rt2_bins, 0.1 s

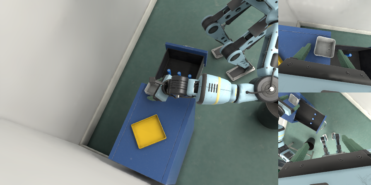R 431 29 1009, 0 0 -100, 0 -100 0, 110. L 674 246 646, 41 -50 -76, -79 -62 -1, 88. Camera 710 678 1562, 4 -44 -90, -91 36 -22

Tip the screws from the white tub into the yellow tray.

0 128 128 128 128 128 128 0 128 128 127 128 128 128 51
